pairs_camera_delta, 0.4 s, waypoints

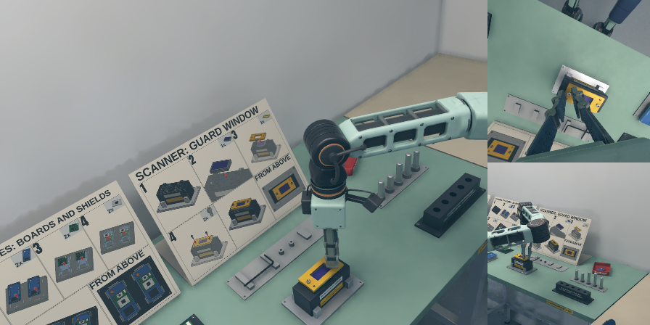R 185 192 891, 16 80 58, -19 61 -77, 17. Camera 793, -16 -80 -57

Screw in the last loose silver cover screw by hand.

position x=+0 y=+1 z=+0 rotation rx=+0.1 ry=+0.4 rz=+0.2 grip=-17
